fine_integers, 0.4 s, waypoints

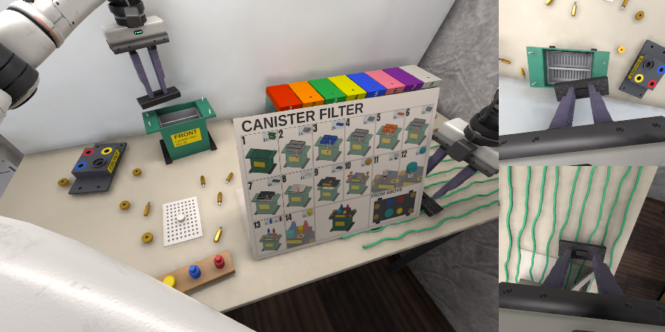R 629 -274 62, 0 0 -100, -70 -71 0, 46. L 555 490 201, 1 0 -100, -86 51 -1, 28. Base. Head 23 49. Camera 142 31 512, 61 26 -75, 39 -92 0
62899,-27443,6184,29071,-11910,83,4577,55547,48962,20076,-15588,27206,-52,2807,0,0,0,3998,8488

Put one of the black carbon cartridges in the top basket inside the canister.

62898,-27471,6229,29085,-11903,100,4577,57752,45853,18993,-12789,28668,-23,2221,7,2,-1,3994,8487
